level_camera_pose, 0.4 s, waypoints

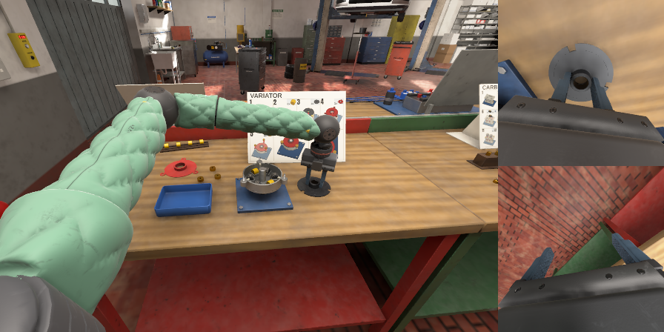R 784 281 140, 0 100 0, -86 0 51, 110. L 236 484 649, 0 100 0, 92 0 -40, 38. Head 31 32. Camera 504, 0 54 84, 100 1 0
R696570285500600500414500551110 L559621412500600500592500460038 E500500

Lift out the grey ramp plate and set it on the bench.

L557610412500600500591500459023
